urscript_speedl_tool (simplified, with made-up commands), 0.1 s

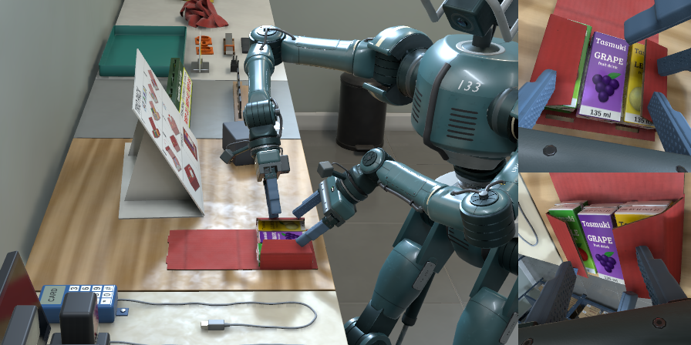R 56 856 1597, 17 81 -56, -4 58 82, 61. L 111 871 1559, -72 69 5, -3 -10 99, 92. Base. Camera 932, 1 43 90, 100 -3 0

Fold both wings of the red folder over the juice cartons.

right: speedl(in_tool([0.000, 0.000, 0.000, 0.00, 0.00, 0.00]), a=5)
right: rq_move(114)
left: speedl(in_tool([-0.022, 0.006, 0.019, 0.20, 0.02, 0.20]), a=5)
left: rq_move(42)
set_base([0.000, 0.000, 0.00])
